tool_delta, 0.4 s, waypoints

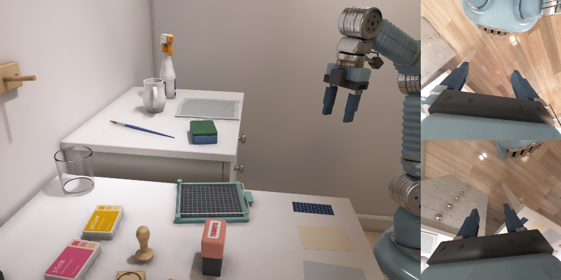R 333 280 820, -7 100 -3, 55 1 -84, 54. L 538 275 584, 0 100 0, 61 0 -79, 94. Camera 1179, 1 40 92, 100 -2 0

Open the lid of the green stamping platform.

R396515518505477522500 L499518500500500500500
